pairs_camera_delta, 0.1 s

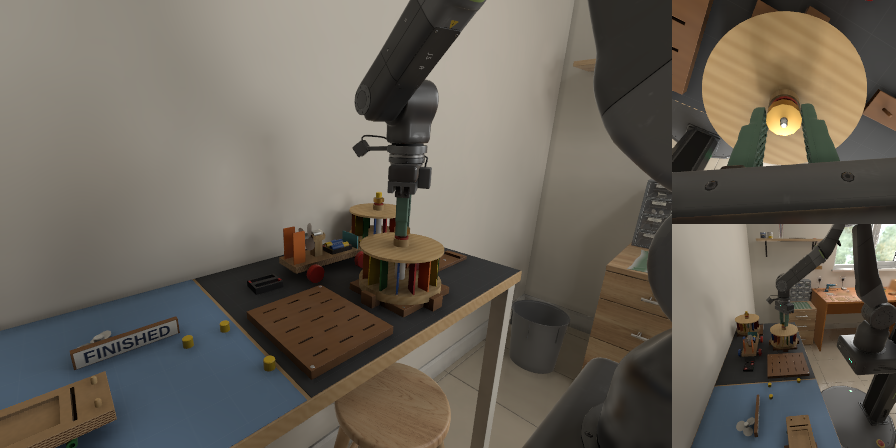R 127 5 639, 0 96 28, 31 -26 92, 29. Base. Camera 1117, 0 -96 -28

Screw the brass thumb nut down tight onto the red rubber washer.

position x=-1 y=+1 z=+1 rotation rx=-0.1 ry=+27.4 rz=+7.9 grip=-29 | base forward=+0 left=+0 turn_left=+0.0
